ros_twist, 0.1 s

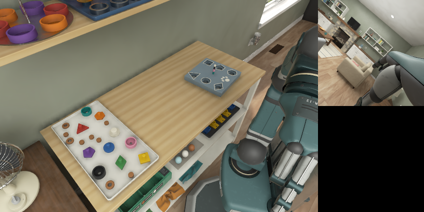R 174 376 584, 13 46 -88, 32 82 48, 72, tips 15 -12 123, 16 105 124, 6 44 74. Base. Camera 315 545 898, 17 -67 -72, -97 -22 -2

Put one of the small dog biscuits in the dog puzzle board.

twist: {linear: {x: 0.092, y: 0.010, z: -0.072}, angular: {x: -0.08, y: -0.01, z: -0.16}}
gripper: {position: 0.064}
thumb: {thumb_x: 0.002, thumb_y: 0.077, thumb_z: 0.009}
index: {index_x: -0.003, index_y: -0.133, index_z: 0.006}
middle: {middle_x: 0.000, middle_y: 0.000, middle_z: 0.000}
cmd_vel: {linear: {x: 0.000, y: 0.000}, angular: {z: 0.00}}
